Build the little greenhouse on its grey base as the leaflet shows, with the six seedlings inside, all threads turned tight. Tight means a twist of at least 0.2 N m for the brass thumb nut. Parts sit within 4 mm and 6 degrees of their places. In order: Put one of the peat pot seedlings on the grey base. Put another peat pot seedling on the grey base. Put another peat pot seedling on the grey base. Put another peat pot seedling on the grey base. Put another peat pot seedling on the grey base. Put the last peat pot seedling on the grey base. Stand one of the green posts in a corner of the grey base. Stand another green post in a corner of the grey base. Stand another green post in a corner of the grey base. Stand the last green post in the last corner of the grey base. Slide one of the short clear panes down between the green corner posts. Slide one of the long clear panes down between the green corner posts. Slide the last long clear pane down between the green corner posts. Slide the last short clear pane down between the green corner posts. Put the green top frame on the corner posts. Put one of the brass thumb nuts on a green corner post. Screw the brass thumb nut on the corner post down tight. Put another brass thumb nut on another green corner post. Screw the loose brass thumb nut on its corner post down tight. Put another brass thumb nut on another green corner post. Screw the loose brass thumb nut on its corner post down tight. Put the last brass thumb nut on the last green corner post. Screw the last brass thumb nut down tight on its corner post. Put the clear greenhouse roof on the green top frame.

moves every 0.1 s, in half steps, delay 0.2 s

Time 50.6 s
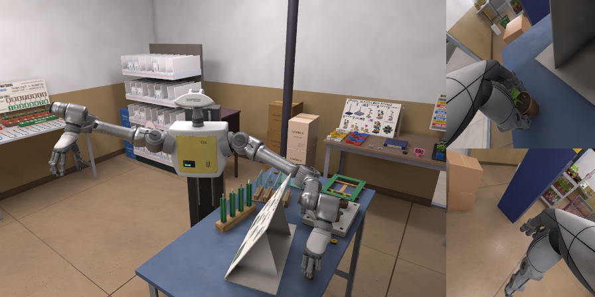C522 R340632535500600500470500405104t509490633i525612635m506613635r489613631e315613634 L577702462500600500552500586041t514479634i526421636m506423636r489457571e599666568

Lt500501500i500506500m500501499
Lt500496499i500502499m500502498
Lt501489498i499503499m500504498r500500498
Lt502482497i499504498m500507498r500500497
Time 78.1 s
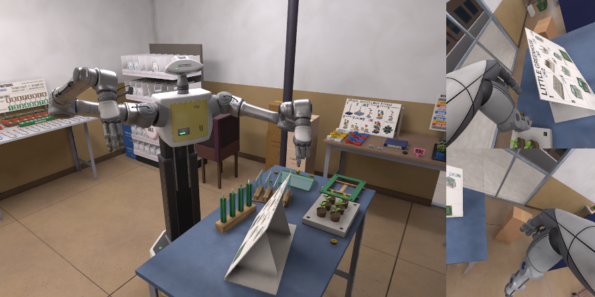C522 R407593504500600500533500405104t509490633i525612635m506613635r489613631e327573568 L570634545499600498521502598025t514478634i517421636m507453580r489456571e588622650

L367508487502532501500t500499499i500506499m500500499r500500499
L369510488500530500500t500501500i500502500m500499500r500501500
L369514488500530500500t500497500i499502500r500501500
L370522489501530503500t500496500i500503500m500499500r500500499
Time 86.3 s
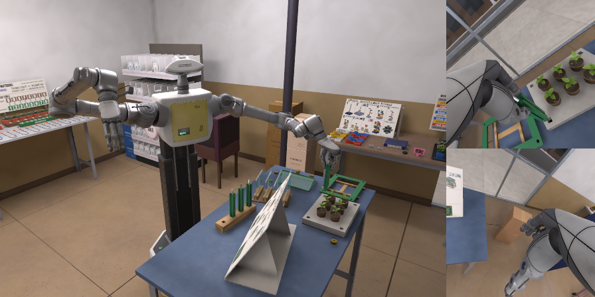C522 R407593504500600500533500406104t509490633i525612635m506613635r489613631e327573568 L632667590500600500419500559006t516466634i517435636m507452568r489455560e591634691

hold
hold
hold
hold
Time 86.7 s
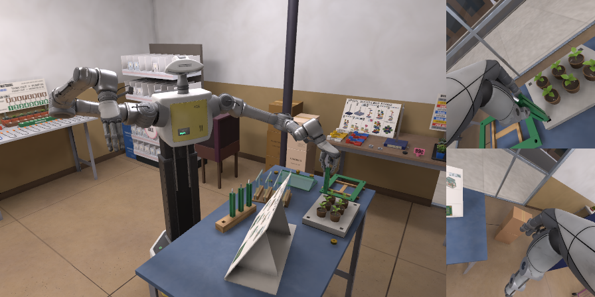C522 R407593504500600500533500406104t509490633i525612635m506613635r489613631e327573568 L631668590500600500419500559006t516466634i517435636m507452568r489455560e591634691

hold
L497498501
hold
hold
hold
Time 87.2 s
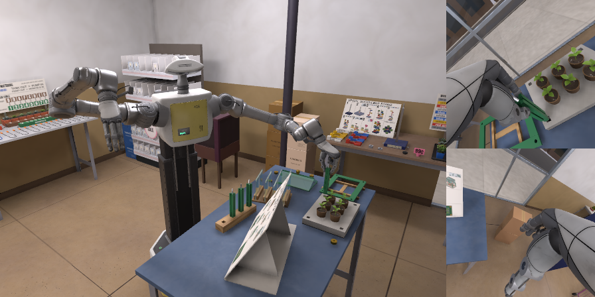C522 R407593504500600500533500406104t509490633i525612635m506613635r489613631e327573568 L631668590500600500419500559006t516466634i517435636m507452568r489455560e591635691

L498506504498496499500
L496510507494494499500
L497508505
hold
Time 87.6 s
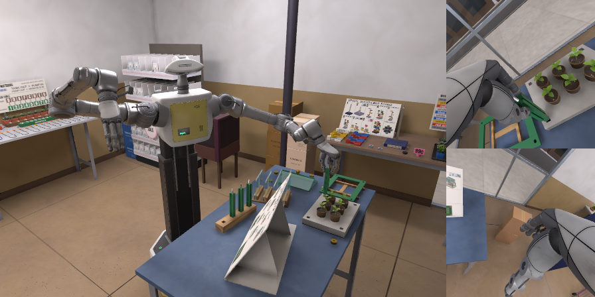C522 R407593504500600500533500406104t509490633i525612635m506613635r489613631e327573568 L631670591501600498418502557006t516466634i517435636m507452568r489455560e590636692

hold
L499498502
hold
L500502504501500498500
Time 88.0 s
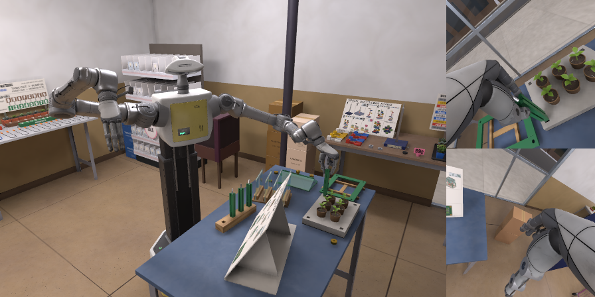C522 R407593504500600500533500405104t509490633i525612635m506613635r489613631e327573568 L631670590501600498418502557006t516466634i517435636m507452568r489455560e590636692

L500506504
L498510504
L499510502
L499510502
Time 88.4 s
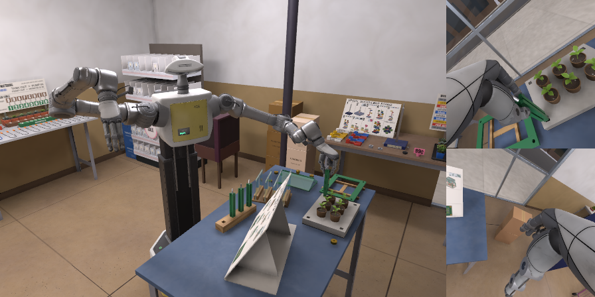C522 R407593504500600500533500406104t509490633i525612635m506613635r489613631e327573568 L631671591501600498418502557006t516466634i517435636m507452568r489455560e590637693

L499508502
L499508502
L499508502
L499508502
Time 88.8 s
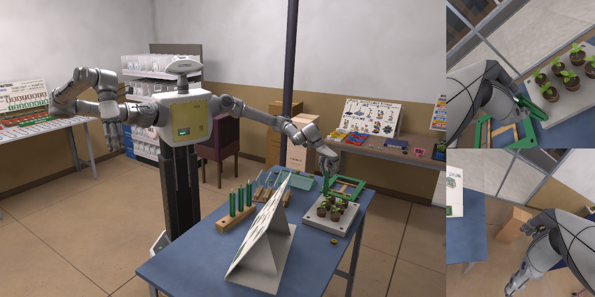C522 R407593504500600500533500405104t509490633i525612635m506613635r489613631e327573568 L631674591501600498418502557006t516466634i517435636m507452568r489455560e590638693

L499508502
L499508502
L499508502
L499508502
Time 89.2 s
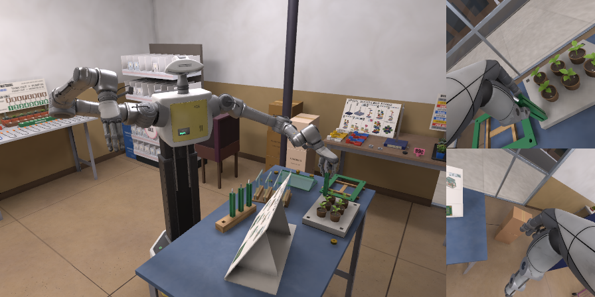C522 R407593504500600500533500405104t509490633i525612635m506613635r489613631e327573568 L631676591501600498418502557006t516466634i517435636m507452568r489455560e589639693

L499508502
L499506502
hold
L498500504
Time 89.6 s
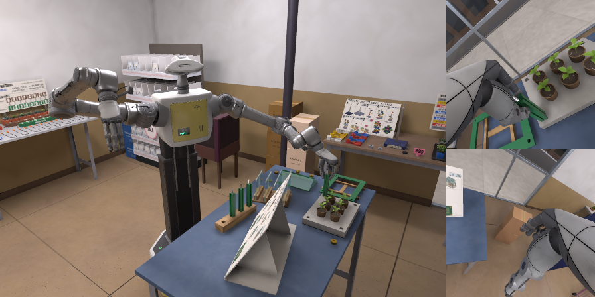C522 R407593504500600500533500405104t509490633i525612635m506613635r489613631e327573568 L631678591502600498418502557006t516466634i517435636m507452568r489455560e589640693

hold
L499500502t501492498i501508497r500499500
Lt500497499i500503499
Lt500501500i500499500r500501500
Lr500501500
Lt500501500i500499500
Lt500501500i500499500
Lt500503500i500497500
